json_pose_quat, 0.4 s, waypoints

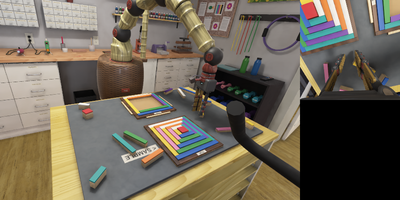R 672 291 935, -1 -1 -100, -100 5 1, 35. Base. Camera 1253 -233 1322, -83 34 -44, 34 94 9
{"arm": {"position": [0.672, 0.291, 0.935], "rotation": [0.006, 0.688, -0.726, -0.002], "gripper": 0.035}, "base": [0.000, 0.000, 0.000]}

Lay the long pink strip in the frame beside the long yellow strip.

{"arm": {"position": [0.792, 0.384, 0.922], "rotation": [0.002, 0.656, -0.754, -0.002]}}
